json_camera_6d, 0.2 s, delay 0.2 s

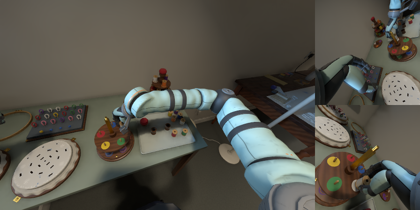R -153 81 460, -9 70 71, -84 -44 33, 20, tips 12 22 104, 21 53 105, 5 54 105. L -410 55 245, -8 70 71, -27 67 -69, 39, tips 12 -13 104, 20 -65 105, 5 -65 105. Base. Head -20 31. Camera 519, 9 -70 -71
{"right": {"position": [-0.153, 0.081, 0.460], "rotation": [-0.543, 0.560, -0.626, -0.835, -0.437, 0.333], "gripper": 0.020, "thumb": [0.012, 0.022, 0.104], "index": [0.021, 0.053, 0.105], "middle": [0.005, 0.054, 0.105]}, "left": {"position": [-0.410, 0.055, 0.245], "rotation": [0.960, 0.245, -0.134, -0.268, 0.670, -0.692], "gripper": 0.039, "thumb": [0.012, -0.013, 0.104], "index": [0.020, -0.065, 0.105], "middle": [0.005, -0.065, 0.105]}, "base": [0.000, 0.000, 0.000], "head": [-0.346, 0.546]}

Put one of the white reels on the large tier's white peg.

{"right": {"position": [-0.154, 0.088, 0.468], "rotation": [-0.542, 0.560, -0.626, -0.836, -0.437, 0.333], "gripper": 0.005, "thumb": [0.013, 0.030, 0.102], "index": [0.019, 0.049, 0.104], "middle": [0.005, 0.050, 0.104]}, "left": {"position": [-0.410, 0.055, 0.245], "rotation": [0.960, 0.245, -0.134, -0.268, 0.670, -0.692], "gripper": 0.039, "thumb": [0.013, -0.014, 0.104], "index": [0.020, -0.066, 0.105], "middle": [0.005, -0.065, 0.105]}, "base": [0.000, 0.000, 0.000], "head": [-0.345, 0.546]}
